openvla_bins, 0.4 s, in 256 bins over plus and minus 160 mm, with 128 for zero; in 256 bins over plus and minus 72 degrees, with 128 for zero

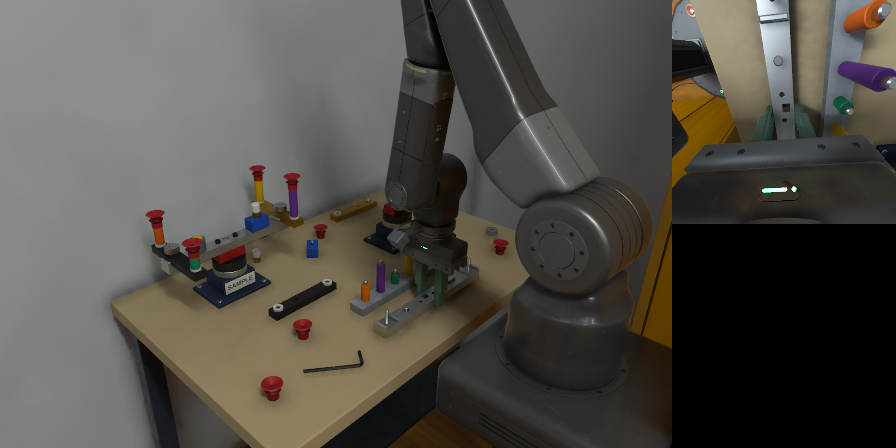R 170 128 1007, 2 90 44, -69 -31 66, 28. Base. Camera 1380, -2 -90 -44

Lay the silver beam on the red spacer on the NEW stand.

125 74 123 128 128 128 41 128 128 128
